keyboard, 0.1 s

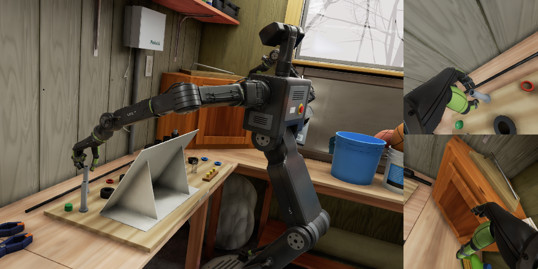R 333 138 1959, 0 100 0, -78 0 62, 96, tips 15 -12 123, 21 106 124, 4 106 125, -13 107 122, -28 104 102. L -385 460 1152, 0 100 0, 96 0 -27, 32, tips 15 -24 125, 23 -70 125, 6 -71 125, -10 -40 66, -21 -39 60. Base. Camera 584, 3 24 97, 99 -12 0

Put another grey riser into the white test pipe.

L> x5 thumb 0 -6 0 index 0 5 -1 middle 0 6 0
